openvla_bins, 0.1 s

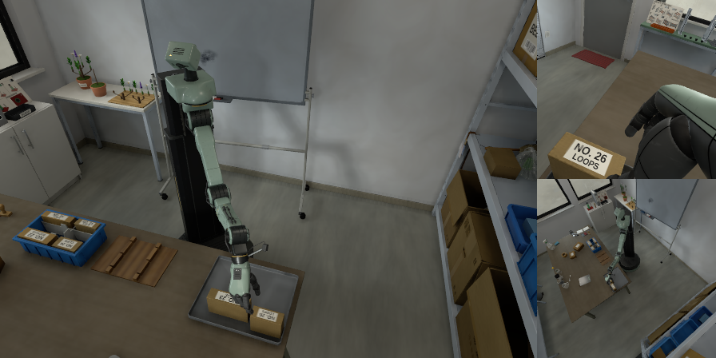R -55 464 1280, 33 79 51, -28 60 -75, 39, tips 19 16 149, 20 96 150, 8 52 89, -13 48 80. Base. Camera 1334, 2 -79 -62

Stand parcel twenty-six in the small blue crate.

141 133 126 127 131 127 87 128 128 128 128 128 128 128 128 128 128 128 128 128 128 128
